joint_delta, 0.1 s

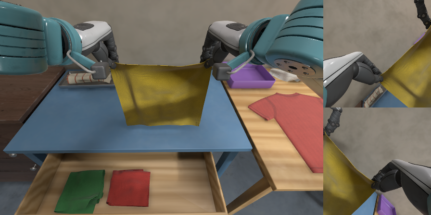R joints 85 36 -49 132 36 -96 58, 534 -113 1086, 46 10 -88, 86 18 47, 0, tips 14 41 125, 23 49 125, 4 48 126. L joints 146 43 -116 132 48 -64 96, 533 121 1086, 46 -9 -88, -87 15 -47, 0, tips 14 -39 125, 19 -49 125, 5 -50 125. Torso joints 218. Base. Head 0 45. Camera 187 0 1274, 70 0 -71, 0 -100 0

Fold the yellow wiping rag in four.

R500500500500500500500501t502518494i496489496m501493497 L500500500500500500500500t503480493i500513495m500505498 B500500500 E500501
